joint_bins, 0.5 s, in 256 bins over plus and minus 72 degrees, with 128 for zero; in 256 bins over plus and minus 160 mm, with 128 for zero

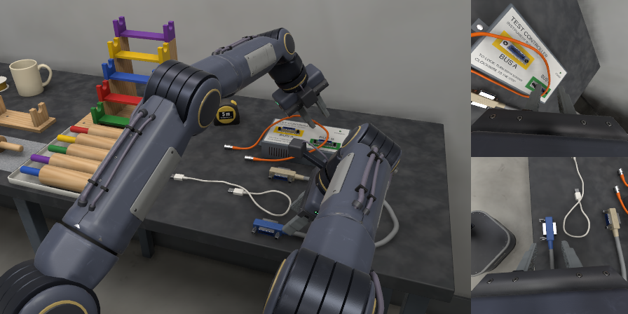R joints -40 85 -6 21 22 82 82, 495 301 59, -27 46 -85, 71 69 15, 46. L joints 17 52 -32 36 31 59 43, 692 519 112, 54 -3 -84, 84 -8 54, 30. Torso joints 410. Camera 133 -220 631, 35 75 -57, 90 -44 -2

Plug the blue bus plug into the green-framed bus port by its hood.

128 128 128 129 128 128 128 106 131 138 129 117 129 127 131 41 128
